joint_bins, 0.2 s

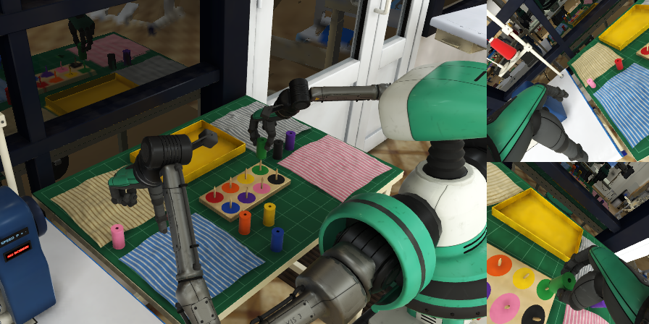R joints 100 38 -91 90 -121 67 -122, 641 -122 912, 0 0 -100, 100 1 0, 22, tips 15 27 125, 24 64 125, 6 64 126, -10 43 56, -22 41 51. L joints 16 76 34 117 81 -98 18, 426 417 1088, 0 0 -100, -100 1 0, 96, tips 15 12 123, 23 -106 124, 6 -106 125, -10 -40 66, -21 -39 60. Torso joints 199. Base. Camera -272 853 1764, 58 -58 -57, -68 -73 4

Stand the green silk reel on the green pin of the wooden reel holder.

127 128 127 128 125 126 130 19 128 128 128 128 128 128 128 128 128 128 128 128 128 128 128 128 128 128 128 128 128 128 255 128 128 128 128 128 128 128 128 128 128 128 128 128 128 128 128 128 128 128
